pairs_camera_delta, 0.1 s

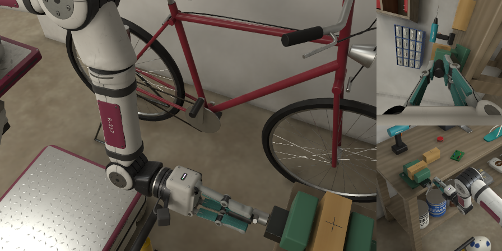R 98 166 649, 91 32 -28, -7 75 65, 18. Camera 1589, 0 -61 -79

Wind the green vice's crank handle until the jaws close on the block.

position x=-10 y=+40 z=+18 rotation rx=+24.6 ry=+8.0 rz=-6.8 grip=-18
